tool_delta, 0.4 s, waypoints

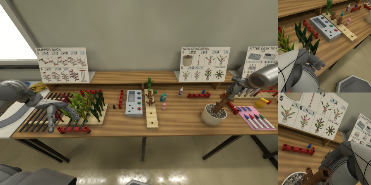R 552 449 454, -1 100 0, 50 0 87, 20, tips 15 30 134, 26 68 136, 6 64 135, -11 46 60. L -358 460 270, 38 72 -59, -37 -46 -80, 104, tips 9 10 133, 25 -112 135, 7 -113 135, -11 -113 131. Base. Camera 714, 0 69 73, 100 0 0

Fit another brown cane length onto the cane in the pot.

R500500502500500500504t500498500i500502500m500503500r500500500 L500500500
